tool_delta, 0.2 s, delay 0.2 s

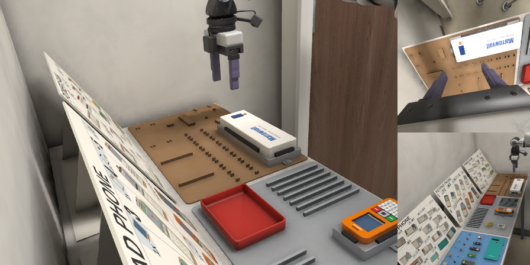R 40 254 829, -1 100 0, 42 0 -91, 80. Base. Camera 405, -4 43 90, 99 10 0

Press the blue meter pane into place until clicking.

done
